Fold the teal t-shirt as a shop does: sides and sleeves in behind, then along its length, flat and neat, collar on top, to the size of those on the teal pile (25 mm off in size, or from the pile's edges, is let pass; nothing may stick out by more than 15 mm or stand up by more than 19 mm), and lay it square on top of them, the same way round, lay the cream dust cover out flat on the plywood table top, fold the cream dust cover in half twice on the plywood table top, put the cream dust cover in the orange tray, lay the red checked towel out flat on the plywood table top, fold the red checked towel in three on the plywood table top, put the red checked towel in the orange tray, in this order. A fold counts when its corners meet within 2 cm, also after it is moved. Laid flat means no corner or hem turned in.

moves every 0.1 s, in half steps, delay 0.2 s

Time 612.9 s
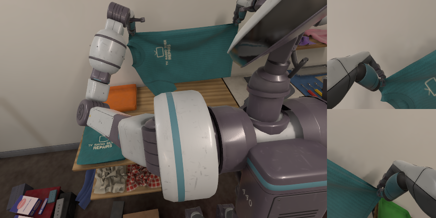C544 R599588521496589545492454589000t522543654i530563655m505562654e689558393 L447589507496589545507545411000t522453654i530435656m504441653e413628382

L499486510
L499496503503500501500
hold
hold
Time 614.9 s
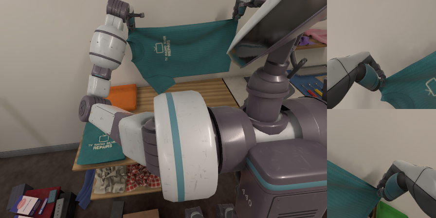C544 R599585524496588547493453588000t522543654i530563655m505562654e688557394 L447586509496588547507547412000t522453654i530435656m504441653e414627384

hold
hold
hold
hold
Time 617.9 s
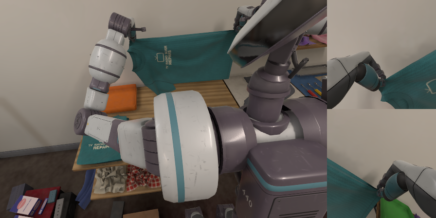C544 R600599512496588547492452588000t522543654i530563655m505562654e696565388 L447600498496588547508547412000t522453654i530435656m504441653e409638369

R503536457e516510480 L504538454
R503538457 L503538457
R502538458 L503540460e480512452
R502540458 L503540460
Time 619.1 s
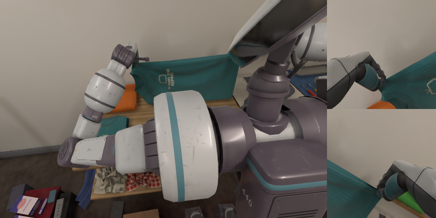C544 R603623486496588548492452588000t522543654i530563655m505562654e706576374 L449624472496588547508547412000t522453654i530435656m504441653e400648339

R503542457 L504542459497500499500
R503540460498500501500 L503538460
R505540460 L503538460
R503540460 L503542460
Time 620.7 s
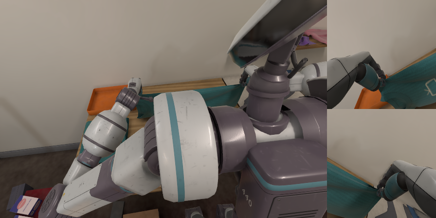C544 R605655453496588547492452588000t522543654i530563655m505562654e713588359 L452656439496588547508547412000t522453654i530435656m504441653e403658293

R504540461 L505542460
R503542460 L504542461502500499500
R503542460501500502500 L502540462
R504540461 L503540460
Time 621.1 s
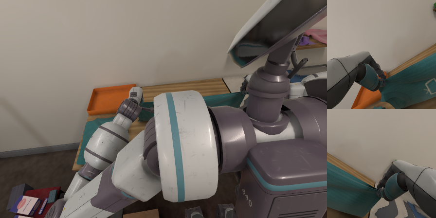C544 R606664445496587548492452587000t522543654i530563655m505562654e714592357 L453665431496588548508548413000t522453654i530435656m504441653e408660281

R505540460 L504540459e526502440
R504540461502500499500 L504540461e528504439
R504540461 L504542461e530504439
R504542461 L504542461503500501500e533502440
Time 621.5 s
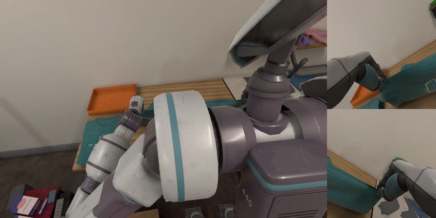C544 R607672437496587549493451587000t522543654i530563655m505562654e714594355 L454673423496587549508549413000t522453654i530435656m504441653e413661268

R504540461e498510501 L504540461
R503540460 L504542461
R504540461 L504540461
R504544461e500526491 L504542461
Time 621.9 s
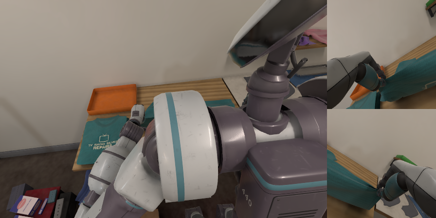C544 R607680429496587550492450586000t522543654i530563655m505562654e714597354 L454681415496587550507550414000t522453654i530435656m504441653e420661256

R504540461 L504540461
R504540461 L502542462
R504540463 L504542461
R504544461 L503544460
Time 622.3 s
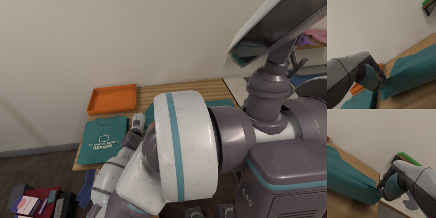C544 R608689421496587550492450586000t522543654i530563655m505562654e714602353 L455690407496587550507550414000t522453654i530435656m504441653e427661246

R504542461e498524492 L504542461
R504540461e498524492 L502540462
R504540461 L504540461
R504542461 L503542460
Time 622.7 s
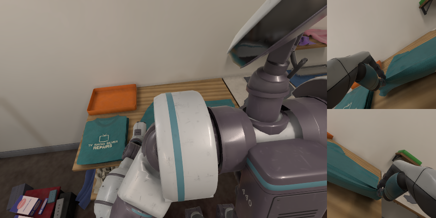C544 R609697413496587550492450586000t522543654i530563655m505562654e713606352 L456698399496587550507550414000t522453654i530435656m504441653e435659237

R504540461 L504540461
R503538464 L504538466
R501532469 L501532469
R502524478e500518491 L501524477
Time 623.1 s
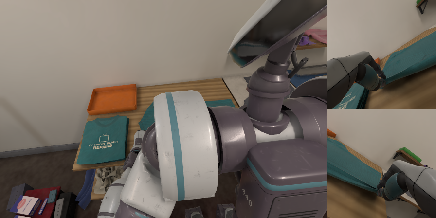C544 R609706405496587550492450586000t522543654i530563655m505562654e712611353 L456707391496587550507550414000t522453654i530435656m504441653e443657229

R500516484e501514486 L500516484
R501510490 L501510493
L501504497
hold
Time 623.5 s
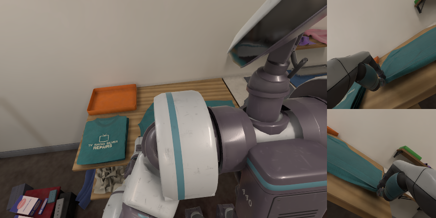C544 R610710401496587550492450586000t522543654i530563655m505562654e711614351 L457711387496587550507550414000t522453654i530435656m504441653e447656226

hold
hold
hold
hold
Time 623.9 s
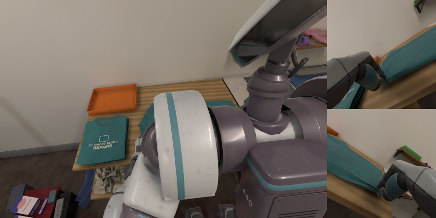C544 R610710401496587550492450586000t522543654i530563655m505562654e711614351 L457711387496587550507550414000t522453654i530435656m504441653e447656226

hold
R501502497498500501500t505541482i498473487 L501502497497500499500i498528486
R502504495t503531488i499483492m501495496 L500504496t503471488i499519492m502504497
R501506493496500500500t501509496i500504500m500508499 L501504493496500500500t501494496i499500497m502490500
R501506493496500500500t499494499i499509498m500515500 L501504493496498500500t499509499i498486499m501481501
Rt499490500i499518501m500517501 L500502496497500499500t498513500i497483500m501481501
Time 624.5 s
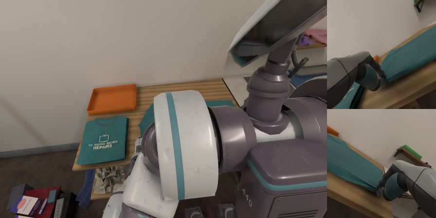C544 R610711400496587548493452587000t523545654i531565655m506564654e712614351 L457712386496588548507548413000t523453653i533435655m505438653e446655226

Rt499487501i499517499m500514501 L499502498499500498500t498515501i498484499m501484501
Rt500494501i500510500m500506501 Lt499507501i500494500m501494501
Rt500499500i500501499m500501500 Lt500501500i500501500m500499500
Rm500498500 Li500502501m500502500
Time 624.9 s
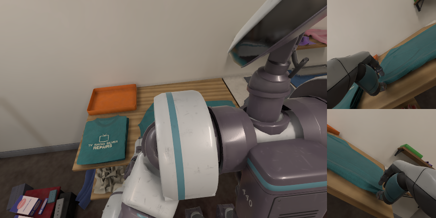C544 R610712399496588547493453588027t521535653i529583654m506582654e712614350 L457713385496588547508547412028t521466653i529417654m506418654e445655225

Ri500498500 Li500502500
hold
hold
R500488496497500499500t500496500i500504500m500504500 L501490497498500501500t500504500i500496500m500496500
R500476491t500494500i500506500m500506500 L502476492t500505500i500494500m500494500
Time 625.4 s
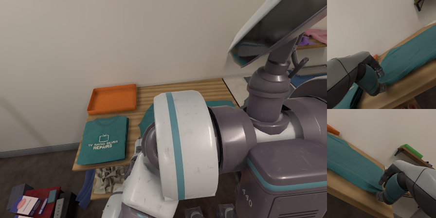C544 R610712399496588547493453588024t521536653i530580654m506580654e712614350 L457713385496588547508547412025t521465653i530420654m506420654e445655225

R499460489495500498500 L503460489496500500500
R500450491493500499500 L501450490493502499500
R499454503493500499500 L502438503491502500500t500501500e436468517
R499474507 L504438516491500500500e431478532
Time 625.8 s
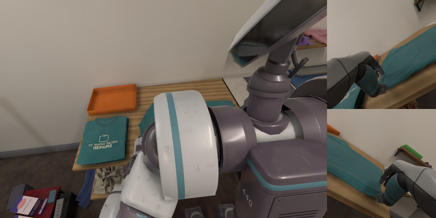C544 R610705397496590544492456589035t521530653i530586654m506586654e714609347 L457706383496590544508544411035t521469653i530414655m506414654e440650225

L504460516493500499500e453490526
L500482509497500499500e480496513
L500498500
hold
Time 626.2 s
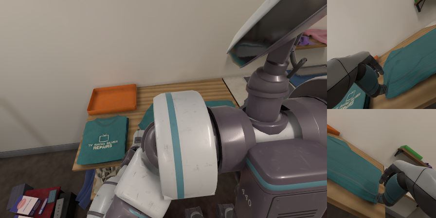C544 R610701398497591542492458590036t521530653i530586654m506586654e715607345 L457697386497592540507540409036t521470653i530414655m506414654e431647229

hold
hold
hold
L499500503
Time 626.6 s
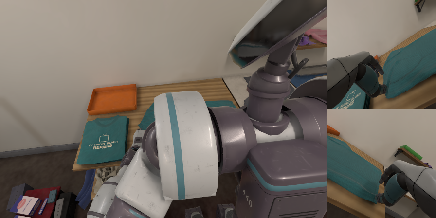C544 R610701398497590542492457590036t521530653i530586654m506586654e715607345 L458697385497592540508540409036t521470653i530414655m506414654e431647229

L498500501
hold
hold
hold
R500496512498500501500 L501496511498500501500
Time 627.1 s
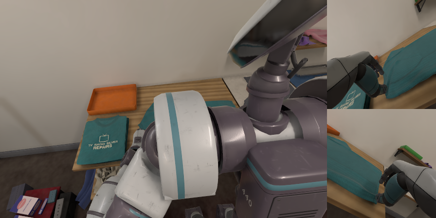C544 R610701398497590542492457590036t521530653i530586654m506586654e715607345 L457697386497592540508540409036t521470653i530414655m506414654e431647229

R498494522 L504490523496500500500
R500494521 L505484541495500498500
L504482548495500498500
L503486535495500498500
hold
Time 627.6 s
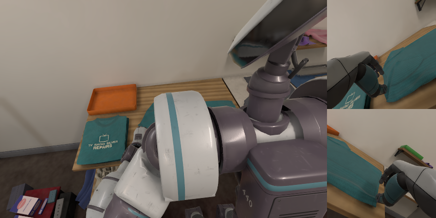C544 R610701401496591542492458590036t521530653i530586654m506586654e715606345 L458695391497593538508538408036t521470653i530414655m506414654e424651239

L500498500
hold
hold
hold
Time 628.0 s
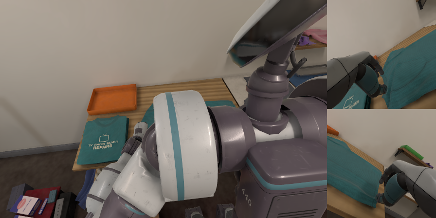C544 R610701401496591542492458590036t521530653i530586654m506586654e715606345 L458694394497593536508536407036t521470653i530414655m506414654e422652242

R498500513497500499500 L500500509
R497500527 L504498519498500501500
R496500546496500500500e494496522 L506500536
R498500561496500500500e492494527 L508502551498500501500
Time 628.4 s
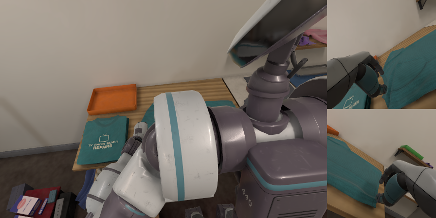C544 R610701402496591541492459591036t521530653i530586654m506586654e715606346 L458694395497593536508536407036t521470653i530414655m506414654e422653244

R496500575495500498500 L508504564496500500500
R497502580495500498500 L510502570e472534594
R495498581495500498500 L512500574496500500500e477534598
R496498578493500499500 L512500574496500500500
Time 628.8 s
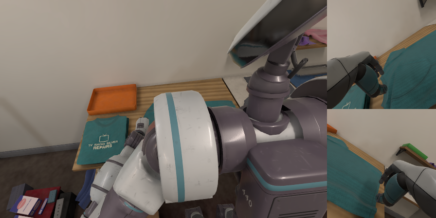C544 R609701415497593538492462592036t521530653i530586654m506586654e713605352 L460694406497594534508534406036t521470653i530414655m506414654e418661259

R496498575493500499500 L513500576495500498500
R494498572491500500500 L513500576493500499500
R494496567490500499500 L514496577490502499500
R495490569487500498500e486488540 L514492577488502500500
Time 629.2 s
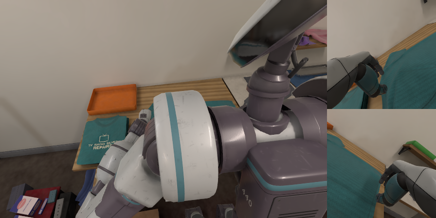C544 R608701431497594533492467594036t521530653i530586654m506586654e711605359 L462694421497595530508530405036t521470653i530414655m506414654e416668279

R494488567485500497500e485484543 L514488577487500498500
R496482566486500499500e487482537 L515488579487500498500
R497480564486500499500e486482536 L515484579487500498500
R496476562486500499500e484482537 L516482578487500498500
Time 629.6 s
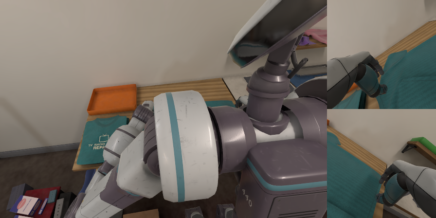C544 R607699444498597524492476597036t521530653i530586654m506586654e708602367 L465693436497598522508522403036t521470653i530414655m506414654e416672302

R495472560486500499500e484478537 L516478578487500498500
R496472558486500499500 L516476581486500499500
R497470557485500497500 L516474581487500501500
R497468552485500497500 L517472580488500500500
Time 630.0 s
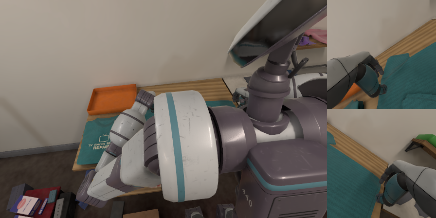C544 R606694456499599513492487599036t521530653i530586654m506586654e705598375 L469689452499599512508512401036t521470653i530414655m506414654e420674326

R497466548487500498500 L516474574490500499500
R496468539488500500500 L513474564490500499500
R500476528491500500500 L512480546493500499500
R499484519 L507484533496500500500
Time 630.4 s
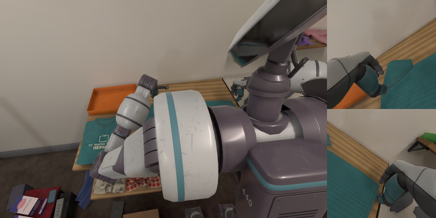C544 R605687466500600503492497600036t521530653i530586654m506586654e701594381 L472684467499600503508503400036t521470653i530414655m506414654e426672346

R499492507497500499500 L504494516
R498496501
R500498500
hold
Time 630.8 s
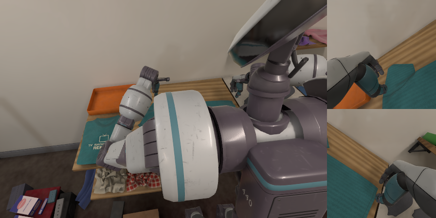C544 R605685469500600499492501600036t521530653i530586654m506586654e700593383 L473681473499600500508500400036t521470653i530414655m506414654e428671352

R501500502t500502500i500499500m500498500 L501500502t500499500i500501500m500502500
R500504504t500503500m500499500e498494505 L503504510t500497500i500502500m500501500
R502506508t501510498i500495499m500497499 L505508520t501490498i500507499m500503499
R502512512t500501500i500499500m500499500 L508514535t500499500i500501500m500501500
